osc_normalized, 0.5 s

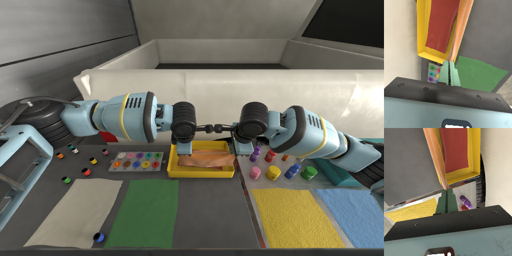R 462 -168 229, 28 0 -96, 96 -1 28, 2. L 464 25 231, 29 1 -96, -96 2 -29, 2. Base. Head 0 40. Camera 122 0 635, 77 0 -64, 0 -100 0

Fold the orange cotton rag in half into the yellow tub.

[0.464, 0.076, 0.003, -0.002, -0.071, 0.017, 0.99, 0.463, 0.073, 0.007, -0.011, -0.062, 0.015, 1.00, 0.000, 0.000, 0.000, 0.000, 0.000]
